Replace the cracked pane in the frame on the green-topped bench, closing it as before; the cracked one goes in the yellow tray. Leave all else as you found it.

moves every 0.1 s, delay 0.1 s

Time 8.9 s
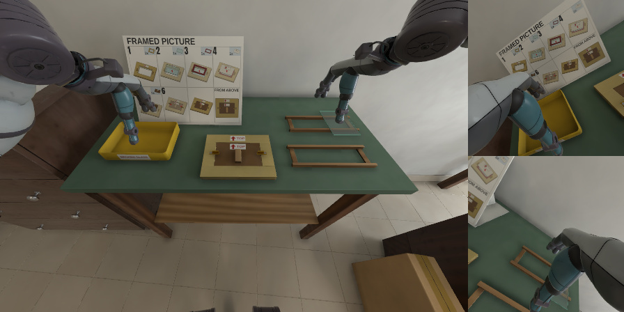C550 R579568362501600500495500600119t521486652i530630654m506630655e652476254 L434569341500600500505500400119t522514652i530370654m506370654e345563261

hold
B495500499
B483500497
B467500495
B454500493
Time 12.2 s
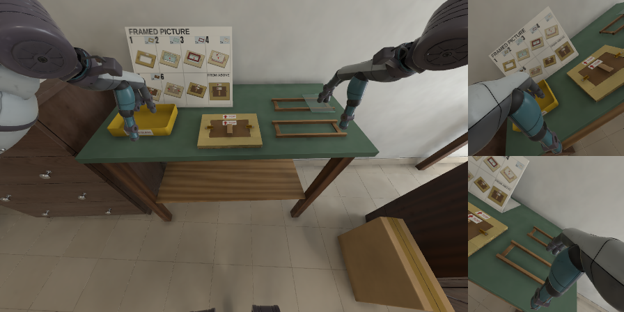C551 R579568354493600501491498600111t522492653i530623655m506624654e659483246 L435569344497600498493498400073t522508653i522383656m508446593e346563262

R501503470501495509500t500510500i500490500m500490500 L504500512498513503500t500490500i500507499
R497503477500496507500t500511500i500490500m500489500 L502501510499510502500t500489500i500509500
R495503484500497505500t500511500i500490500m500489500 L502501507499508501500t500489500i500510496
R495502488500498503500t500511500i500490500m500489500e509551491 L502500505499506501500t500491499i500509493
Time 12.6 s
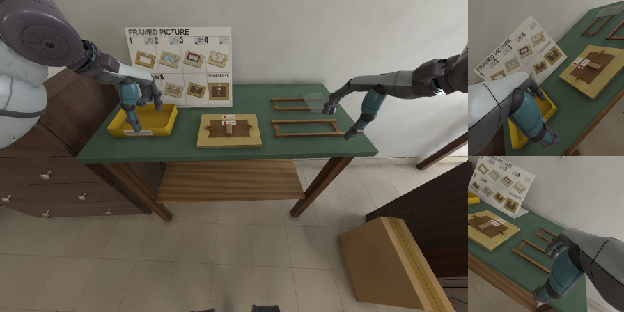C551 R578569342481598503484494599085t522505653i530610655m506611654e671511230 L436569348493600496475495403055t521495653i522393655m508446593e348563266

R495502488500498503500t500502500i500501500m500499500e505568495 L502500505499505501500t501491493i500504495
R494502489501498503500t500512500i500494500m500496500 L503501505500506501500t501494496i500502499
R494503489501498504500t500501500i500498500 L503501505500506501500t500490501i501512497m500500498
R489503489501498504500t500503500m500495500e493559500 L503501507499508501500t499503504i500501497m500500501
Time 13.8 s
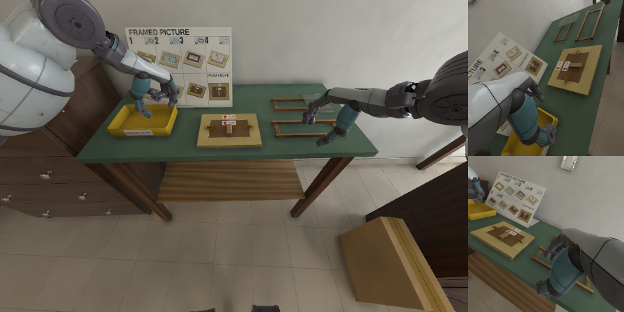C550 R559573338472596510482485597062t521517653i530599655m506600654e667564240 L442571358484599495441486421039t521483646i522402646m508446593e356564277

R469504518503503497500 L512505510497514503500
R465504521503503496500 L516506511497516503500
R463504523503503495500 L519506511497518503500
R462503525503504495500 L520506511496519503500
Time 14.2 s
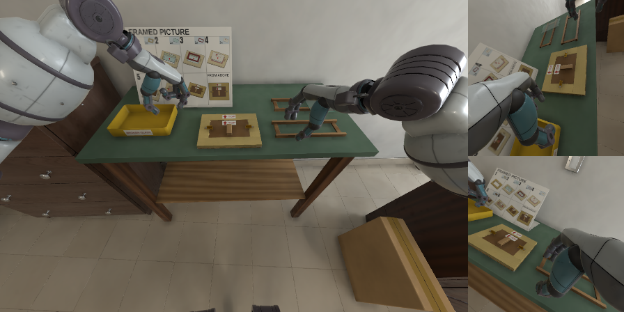C551 R546574346477596514486482597063t521516653i530599655m506600654e654580259 L448573362479598495425480436039t522483645i522401646m508446593e361564284

R463503527504504494500e459513551 L521506510496519502500
R464504528504504494500e461504547 L522507509496518502500
R464504528504505494500 L522506508497518502500
R464504528503505494500 L524506507497519502500
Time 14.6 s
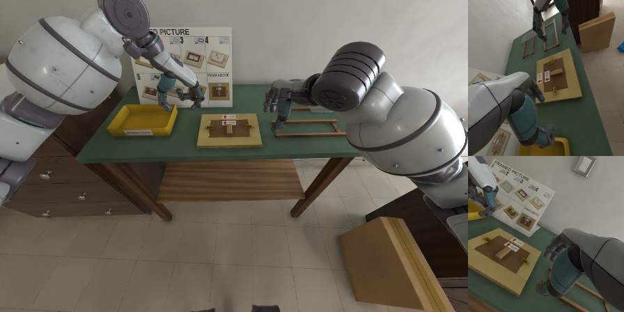C551 R531576358486597520491479597063t521516653i530599655m506600654e637586282 L457576366474596495412474461039t522483645i522401646m508446593e371565294

R464504528503504494500 L524506507496519502500
R465504528504504494500 L525506507496518502500
R467504526504504494500e461498529 L524506506497517502500e524495518
R478503517 L515504504498512501500
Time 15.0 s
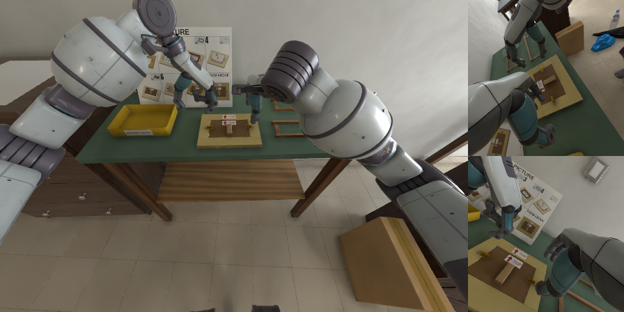C551 R516577370496597524495475597063t521516653i530599655m506600654e617588299 L467578369470595498405470489039t522483645i522401646m508446593e383564303

R492501506501501499500
L501500499
hold
L500500500
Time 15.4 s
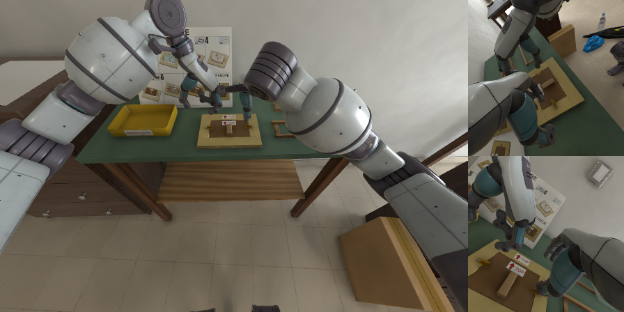C550 R512578373499597526496474597063t521516653i530599655m506600654e610588304 L470579370469595499405469497039t522483645i522401646m508446593e387563306

hold
hold
hold
R503514502500501500500 L500513501
R505526504500502500500 L499527503500501500500
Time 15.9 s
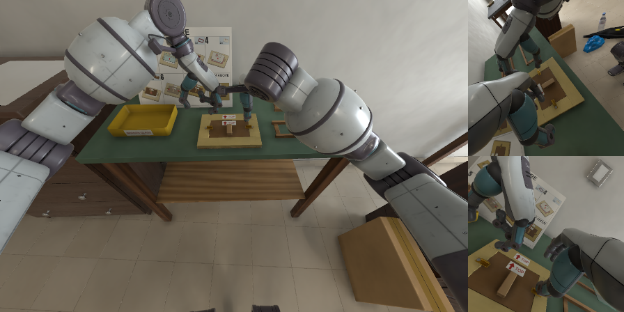C551 R512578373499597526496474597063t521516653i530599655m506600654e611588303 L470579370469595499405469496039t522483645i522401646m508446593e387564306

R504529504 L499531503
R501521503 L499524502
R500513504e503503497 L500516498
R499505506 L501509495
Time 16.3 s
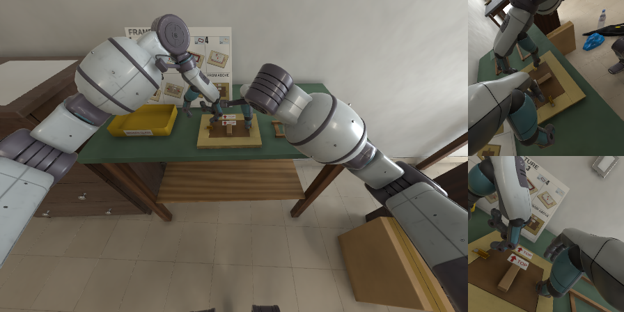C551 R513588374499597525498475597063t521516653i530599655m506600654e612593299 L469590371469595499405469497039t522483645i522401646m508446593e386569304

R499501508 L502505493
R499502510 L502502492
R500502511t501502500 L501501492
R501502510 L500500491i500499500
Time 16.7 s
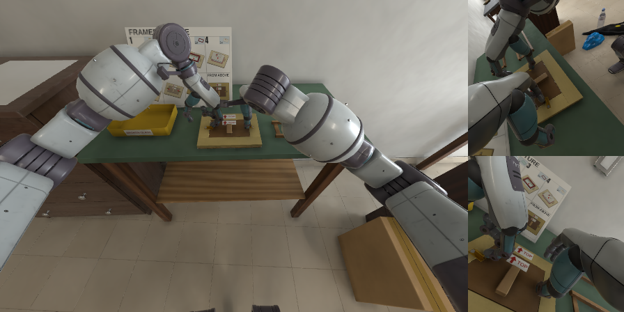C550 R513589378499597525498475597064t521515653i530599655m506600654e612592300 L470593368469595499405469497039t522483645i522401646m508446593e385571302

R503502510t501503501 L499500491
R504501509 L497500492
R506502509t500503500 L495500493
R507502507t499503500 L494501493
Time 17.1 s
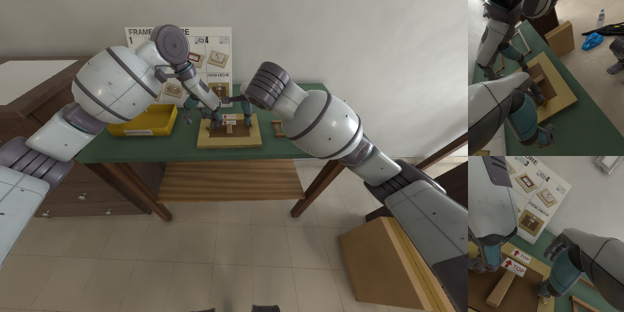C550 R514589382499597525498475597063t523516654i530599655m506600654e612592301 L469592365469595499405469497040t522483645i522400646m508446593e383572301

R505502504 L494501494
R502501502t498502500 L493500495i500501500
R500499501t497501500 L494500497
R499496501
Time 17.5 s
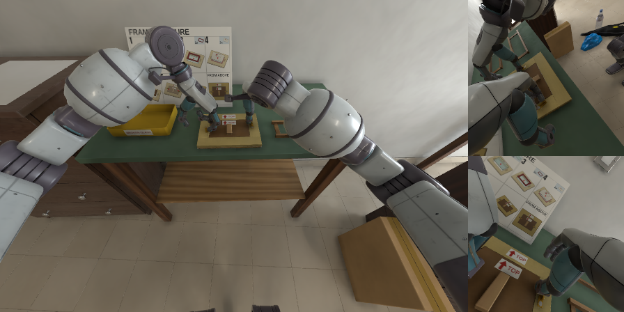C550 R516589383499597525498475597061t523518654i530599655m506600654e613591300 L467592362469595499405469497041t522483645i522398646m508446593e380572298

R499488501 L499499500i500505500
R499482500t497500499e498490507 L500495500
R499487499t499499500e499491505 L501488500i500504500
Rt501498500 L502483500
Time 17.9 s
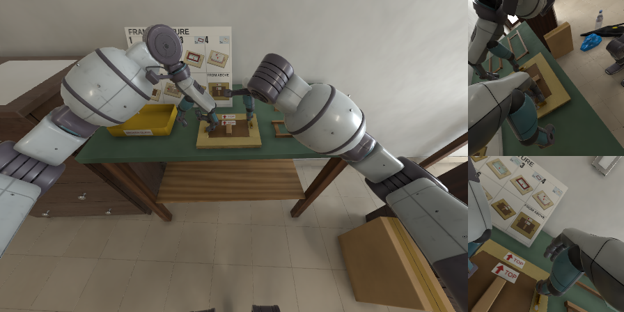C551 R515584384499597526498474597060t520519653i530599655m506600654e612589302 L466591361469595499405469497040t522483645i522401646m508446593e380572298

L501488500i500499500
hold
hold
R499500500 L500500500
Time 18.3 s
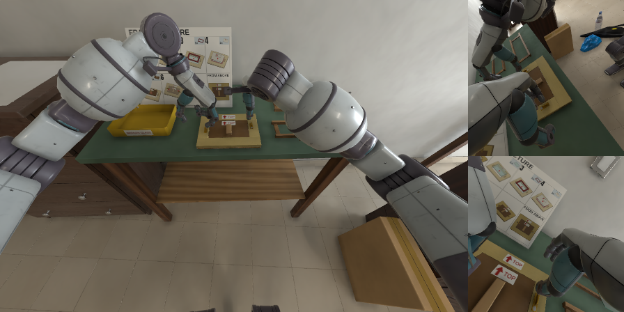C550 R515584384499597526498474597062t521517653i530599655m506600654e612589302 L467587361469595499405469497039t522483645i522402646m508446593e380570300

hold
hold
R510497483497500500500t500496500i500503500m500503500 L521503504500500493500t501496494i501503494e507506503
R519494465493500500500t500493500i500507500m500507500 L542507509500500486500t502493489i502506489
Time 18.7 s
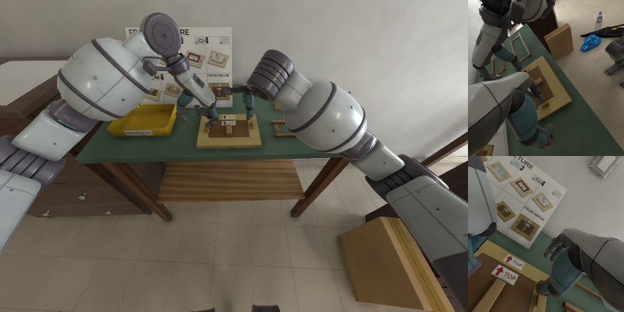C550 R515584384499597526498474597062t521517653i530599655m506600654e612589302 L467587361469595499405469497039t522483645i522401646m508446593e380569300

R524493458491500500500t500490500i500510500m500510500 L552509510501500484500t502490490i502509490
R524494459490500500500t500489500i500511500m500511500e520494489 L550510510501500484500t501496494i501504494
R523494459490500499500t500489500i500511500m500511500e521492489 L540515509501500486500t501498498i501504499
R523494458490500499500t500488500i500511500m500511500e522490489 L529520506501500489500
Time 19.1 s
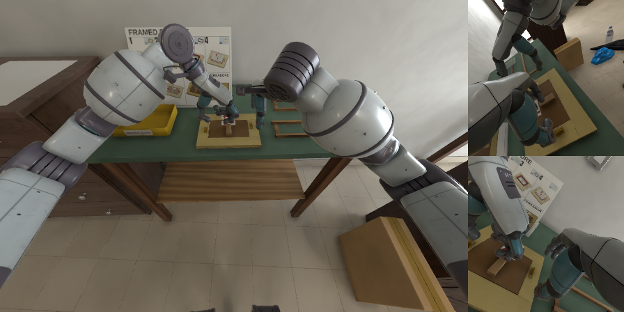C550 R524581367499599515498485599082t521507654i530610655m506610654e620587297 L487590365490599499401490497026t524474634i525410635m508446593e389577302

R523493458490500499500t500489500i500510500m500510500e530475489 L515520503501500494500t500499500
R522493461491500499500m500507500e537462488 L505517501t500500501
R514495475494500500500e525470492 L501509500t500498500
R505499491
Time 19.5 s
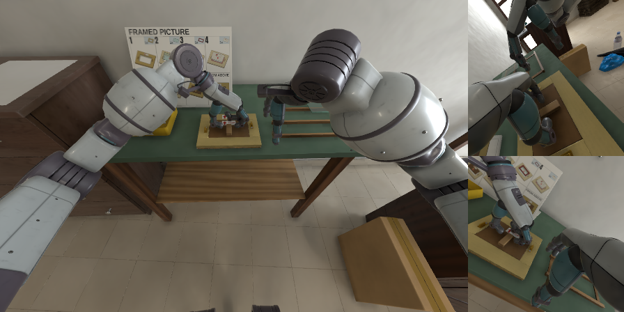C551 R534579349500600503498497600109t521493654i530623655m506622654e633578292 L495598367500600500400500497025t524474633i525412635m508446593e393584301

R500501500498500500500
L499501501
R500500500
Li499499500
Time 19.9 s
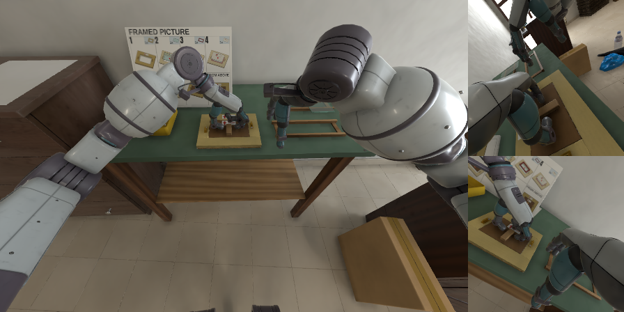C551 R535578346500600500498500600110t521493654i530623655m506623654e635575291 L496599367500600500400500497023t524472633i525412635m508446593e393585300

hold
hold
Lt500497500i500504500
Lt500495500
Li501505500
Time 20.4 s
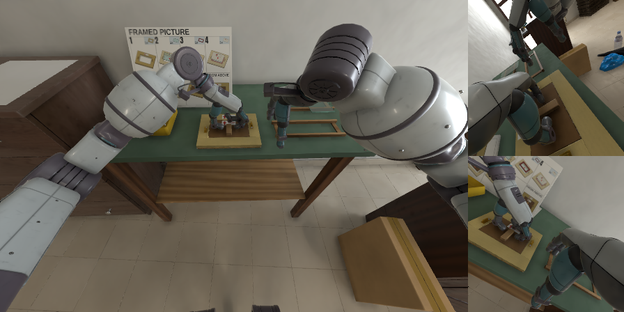C550 R535578346500600500498500600110t521493654i530623655m506623654e635575291 L495599367500600500400500497021t524471633i525413635m508446593e393585301

Li501505500
Lt500498500i501505500
Li500504500
Lt500498500i500504501
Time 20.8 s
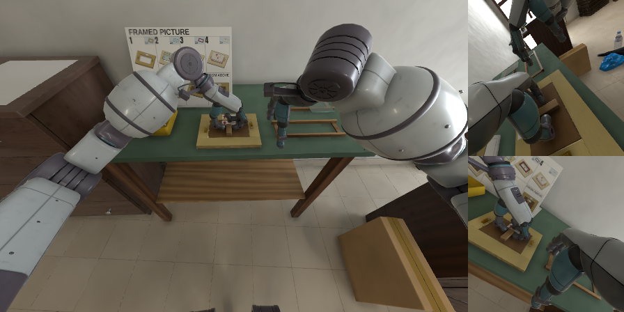C550 R535578346500600500498500600110t521493654i530623655m506623654e635575291 L495599367500600500400500497013t524466633i526420635m508446593e393585301

Lt500497500i500504501
Lt500496500i501505500
Lt500496500i501505500
Lt500497500i501505500
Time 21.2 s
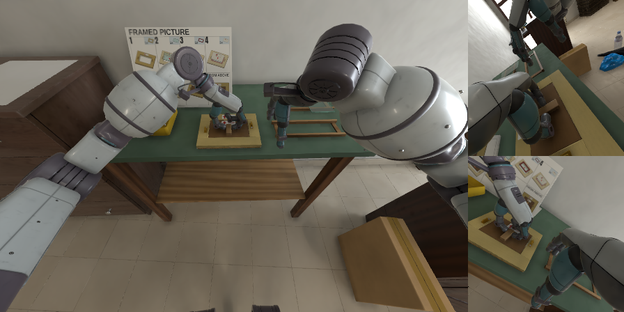C550 R535578346500600500498500600110t521493654i530623655m506623654e635575291 L495599367500600500400500497008t524463633i527424635m508446593e393585301

Lt500500499i500501499
Lt500497497i500504497m500500497
Lt501493496i501507496m500501496
L500500504
L500500512t501492498i502509497m500500496
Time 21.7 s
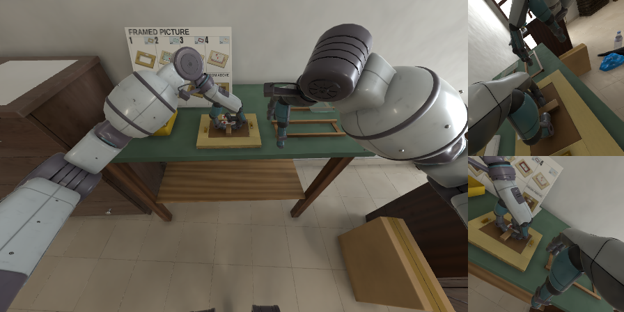C551 R535578346500600500498500600110t521493654i530623655m506623654e635575291 L495599367500600500400500497006t524462632i527426635m509446591e393585300

L500500518m500500496
L499500520m500500496
L500500520t501491497m500500496
L500500519m500500496
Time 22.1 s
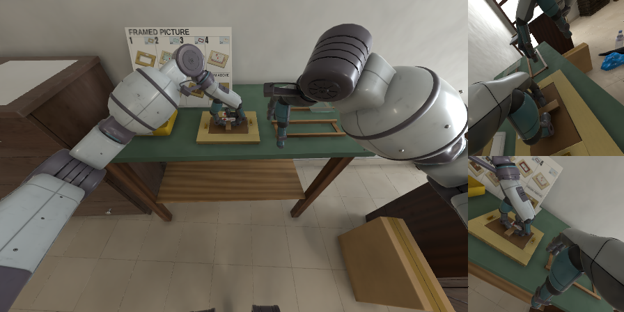C550 R535578346500600500498500600110t521493654i530623655m506623654e635575291 L495599373500600500400500497005t525462633i528427635m509446586e396583303

L500500519
L500500519m500500497
L500496514
L500488504m500499498
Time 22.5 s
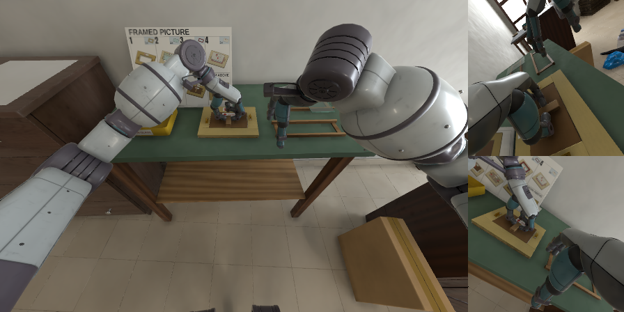C550 R535578346500600500498500600110t521493654i530623655m506623654e635575291 L495599382500600500400500497005t525462633i528427635m509446582e401581307

L498483490
L494485474500499500500m500498498e481498491
L490491461
L488497453500499500500
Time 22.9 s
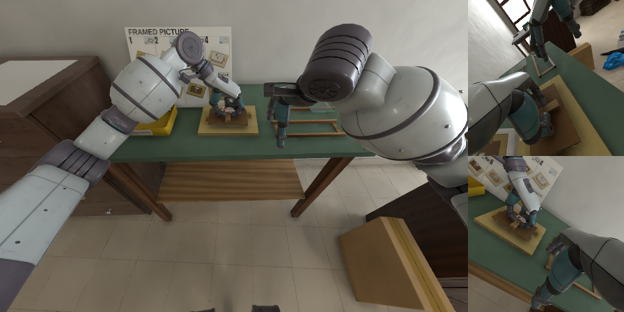C551 R535578346500600500498500600110t521493654i530623655m506623654e635575291 L494593378500600500400500497005t525462633i528427636m509445579e397579306

L487501449500498500500
L487501448
L487502451499499499500
L488505455498499499500
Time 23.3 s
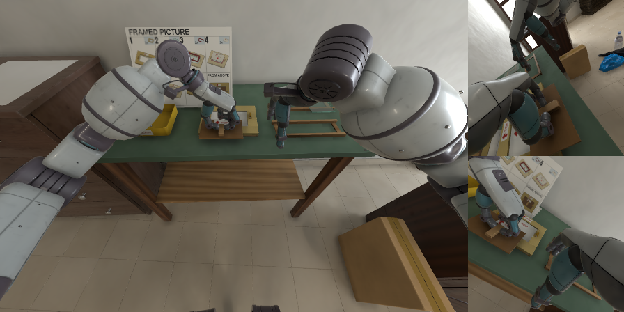C551 R535578346500600500498500600110t521493654i530623655m506623654e635575291 L489593357500600502400500494006t525462633i528427636m509444578e384584295

L490512466498499500500e479505478
L494520484
L497522498
L499517505
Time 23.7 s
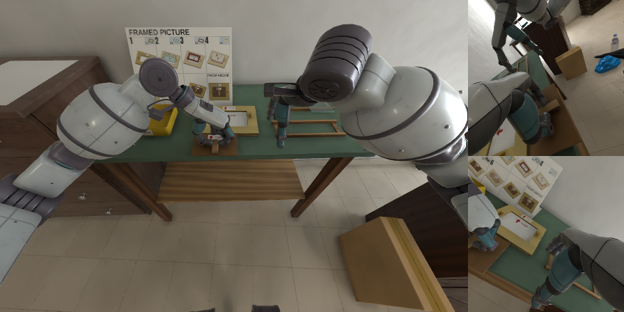C550 R535578346500600500498500600110t521493654i530623655m506623654e635575291 L485597343500600501400500493006t525462633i528427636m509444578e375587286

L499509505
hold
L500501501
hold
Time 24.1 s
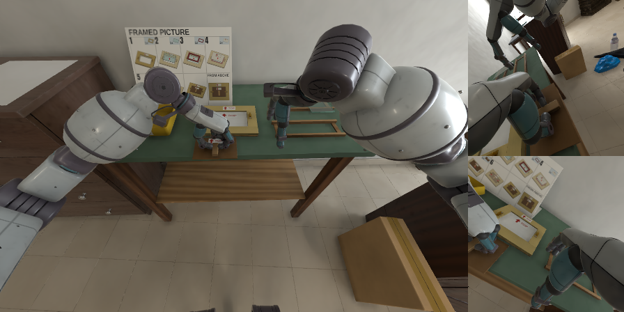C550 R535578346500600500498500600110t521493654i530623655m506623654e635575291 L484602345500600500400500493006t525462633i528427635m509444578e375589285

hold
L500502500t500496499i500505498
Lt500501500i500501500
Li500499500
hold
Lt500501500i500498500
hold
Lt500506501i499494501m500500501
Lt500509501i498487501m500501506
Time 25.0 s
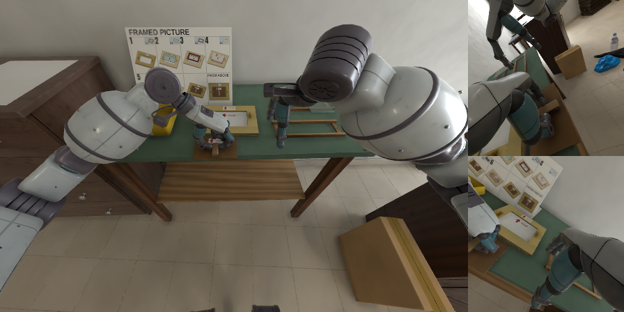C550 R535578346500600500498500600110t521493654i530623655m506623654e635575291 L484602345500600500400500493009t524464633i528425635m509444578e376589285

Lt500513500i497482500m500501507
Lt500515502i497480500m500500507
L500501500t500512501i497484499m500500507
Lt500508502m500500506
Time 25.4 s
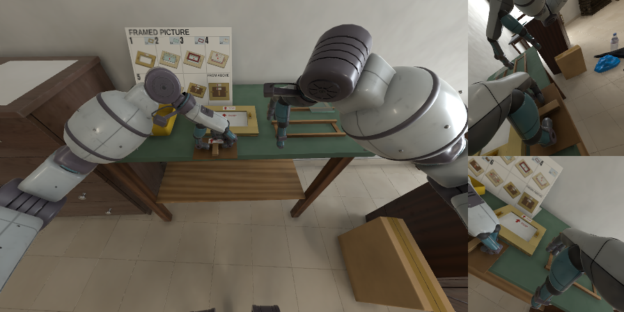C550 R535578346500600500498500600110t521493654i530623655m506623654e635575291 L484602345500600500400500493029t524476633i525409634m509445585e376589285

L499494501t500498499i500503500m500501506
L499480502t500492499i501510500m500501501
L496476512500500499500t500489498i501513500m500500496
L492484528500501498500t500491498i501509499m500500496
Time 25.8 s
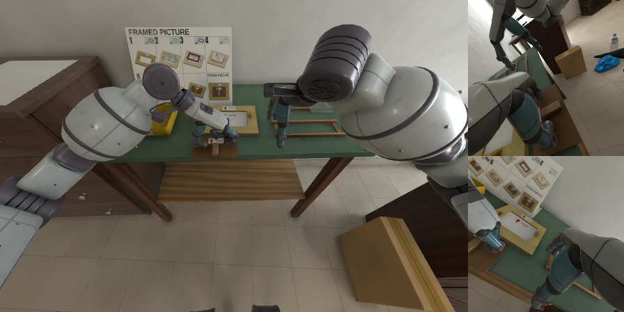C551 R535578346500600500498500600110t521493654i530623655m506623654e635575291 L484598345500600500400500493032t524478633i524405634m509446592e376587286

L487494541500501498500t500501501i500500501m500500503
L485500548500501498500t500504501i499496501
L484501550500501498500t500504501
L485501550501502498500m500500501
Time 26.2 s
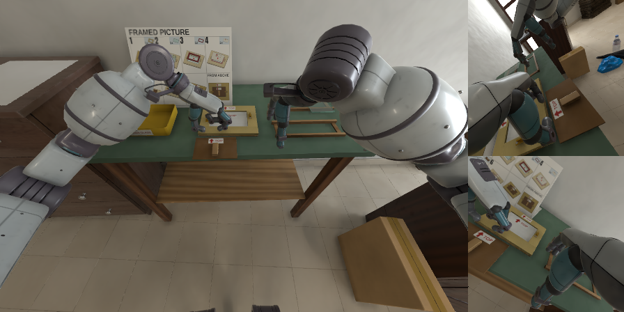C551 R535578346500600500498500600110t521493654i530623655m506623654e635575291 L479594361503600500400503494025t524474633i525410635m509446592e379584291

L485501549501502498500
L485501548501501498500e515488517
L487507539501500498500e512491513
L493514522
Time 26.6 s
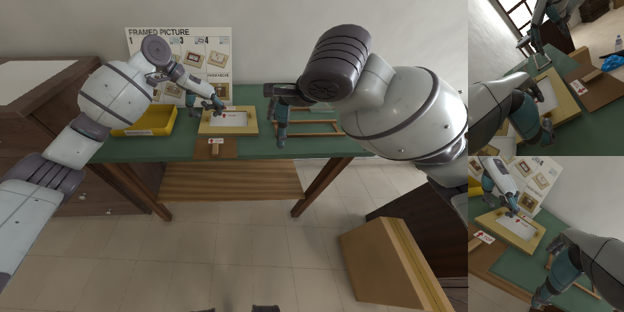C551 R535578346500600500498500600110t521493654i530623655m506623654e635575291 L473595382507600499400507497028t524475633i525408635m509446593e387580299

L498518508
L500515502
L500510500
hold
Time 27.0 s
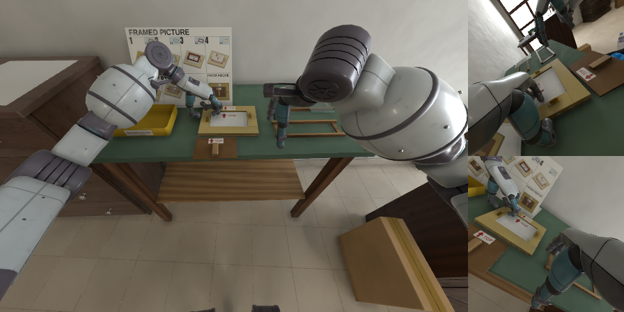C551 R535579346500600500498500600110t521493654i530623655m506623654e635575291 L471601388508600499400508497028t524475633i525408635m509446593e389581300

Li500500501
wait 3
Lt500496500i500503501
Lt500495500i500504501
Lt500495500i500504501
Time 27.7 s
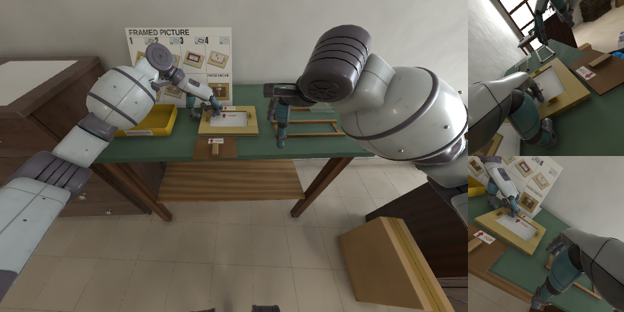C550 R535579346500600500498500600110t521493654i530623655m506623654e635575291 L471601388508600500400508497027t524474633i525409634m509446593e389582300

Lt500497500i500504501
Lt500499500i500504501
Lt500503500i500504501
Li501505501
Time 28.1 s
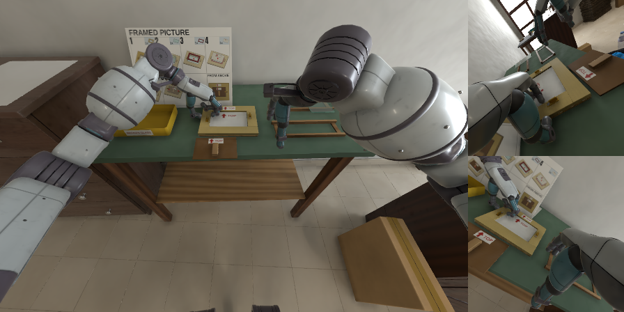C550 R535579346500600500498500600110t521493654i530623655m506623654e635575291 L471601388508600500400508497020t524470634i525413635m509446593e389582300

hold
Lt500500499i500500501
Lt500496499i500502499m500500499
Lm500500497
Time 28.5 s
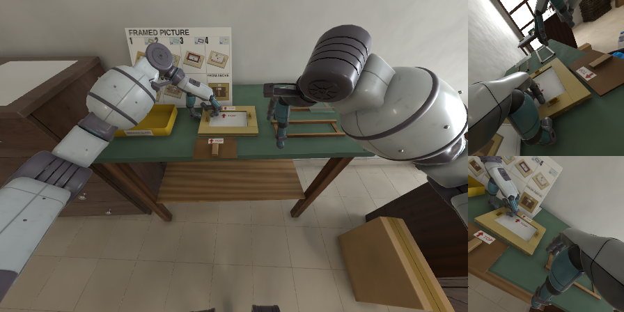C550 R535579346500600500498500600110t521493654i530623655m506623654e635575291 L471601388508600500400508497021t524473633i526416635m509446593e389582300

Lt500496499i500503499m500500496
hold
Lt500498500m500500498
L499501500500500501500i500504500m500500498
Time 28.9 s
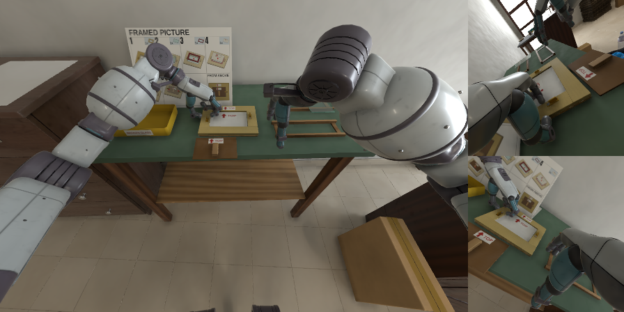C550 R535579346500600500498500600110t521493654i530623655m506623654e635575291 L471601388508600500400508497018t524469633i526416634m509446589e389582300

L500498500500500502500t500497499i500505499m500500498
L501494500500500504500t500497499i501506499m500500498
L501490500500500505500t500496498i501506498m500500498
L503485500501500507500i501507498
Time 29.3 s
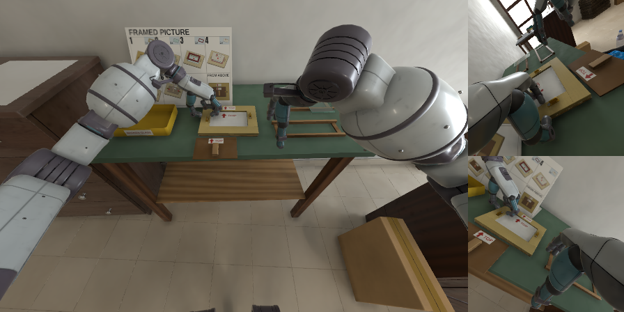C551 R535579346500600500498500600110t521493654i530623655m506623654e635575291 L471600388504600500400504497018t524469633i525416635m509446587e389580300

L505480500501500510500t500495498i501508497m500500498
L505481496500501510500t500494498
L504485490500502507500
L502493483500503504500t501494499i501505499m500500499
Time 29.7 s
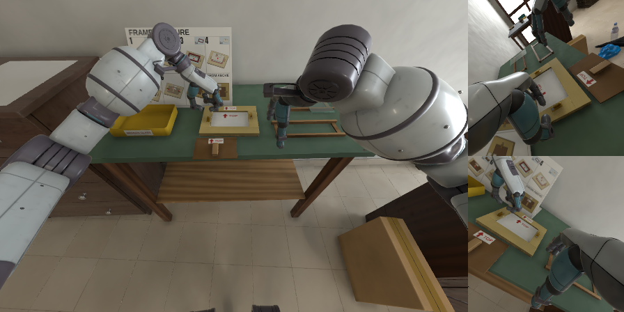C550 R535579346500600500498500600110t521493654i530623655m506623654e635575291 L472592387491600501400491498010t524465632i527423633m509446585e391574305

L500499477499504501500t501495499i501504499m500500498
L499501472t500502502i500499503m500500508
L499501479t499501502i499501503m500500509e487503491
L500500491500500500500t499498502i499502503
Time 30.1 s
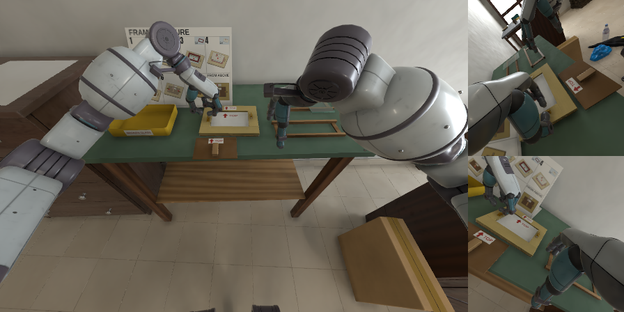C551 R535579346500600500498500600110t521493654i530623655m506623654e635575291 L472591377489599501401489502006t525462632i527425634m509446588e388574302

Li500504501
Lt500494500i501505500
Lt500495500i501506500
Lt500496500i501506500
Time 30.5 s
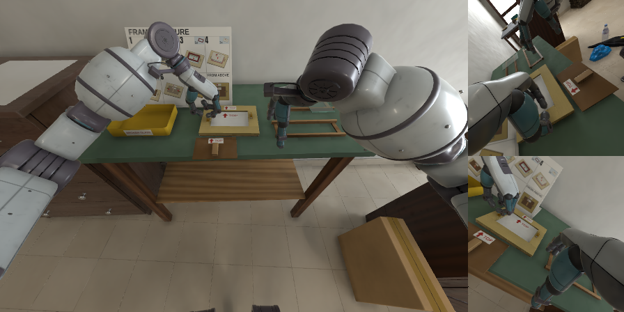C551 R535578346500600500498500600110t521493654i530623655m506623654e635575291 L472591376489599501401489502000t524457633i527430636m509446593e386574301

Lt500499500i500499500
L500501504500500499500t500504500i499491499
L499503509500500497500t500508500i498488499
L499504512500500495500t500510500i498487500
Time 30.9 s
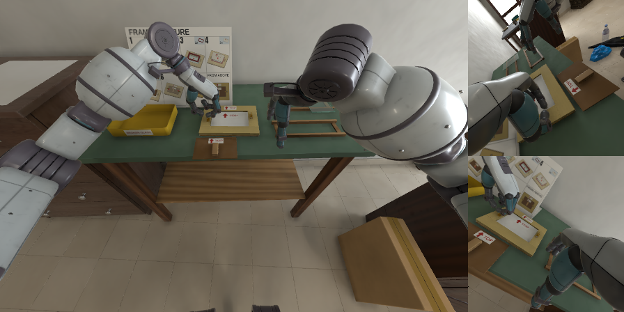C550 R535578346500600500498500600110t521493654i530623655m506623654e635575291 L472591377490600501400490502000t524457633i527427635m509446593e386574302

L499504512500500495500t500511500i498489500
L499503512500499495500t500511500i499489500
L499503513500499495500t500510501i499491500
L499503513500500495500t500506500
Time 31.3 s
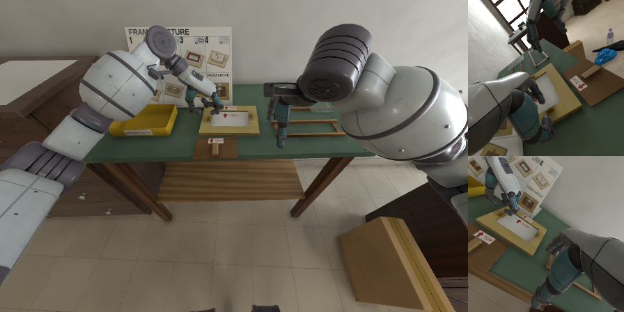C551 R535578346500600500498500600110t521493654i530623655m506623654e635575291 L472593383498600501400498501021t524471633i525413635m509446593e388576302

L499504512500500495500
L500505511500500496500
L499507509500500497500
L500510506500500498500
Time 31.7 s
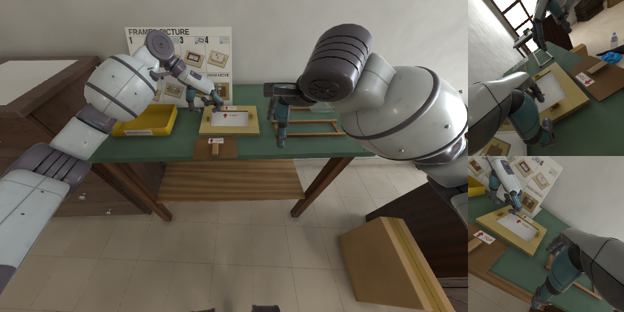C551 R535578346500600500498500600110t521493654i530623655m506623654e635575291 L472595387505600500400505501027t524475633i525409635m509446593e390578302

L500513502
L500514500
L500512500
L500507500
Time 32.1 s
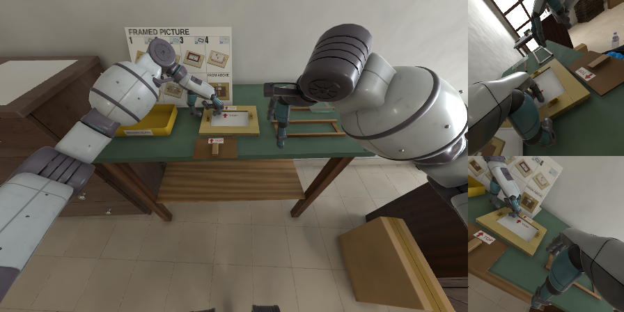C551 R535578346500600500498500600110t521493654i530623655m506623654e635575291 L472600388506600500400506501027t524475633i525409635m509446593e391580302

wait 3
Li500499501
hold
hold
Lt500497500i500502501
L500503500t500495500i500504501
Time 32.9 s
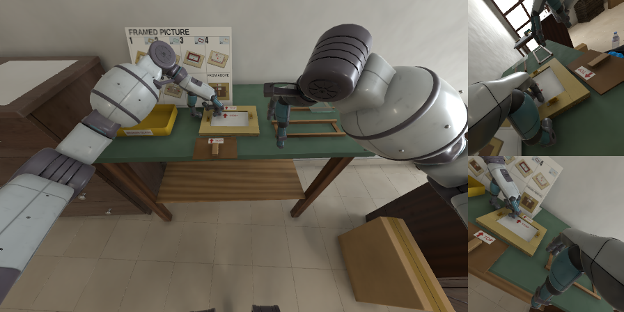C550 R535578346500600500498500600110t521493654i530623655m506623654e635575291 L472601389506600500400506501027t524475633i525409635m509446593e391581302

Li500505501
Lt500496500
Lt500502500i500505501
hold
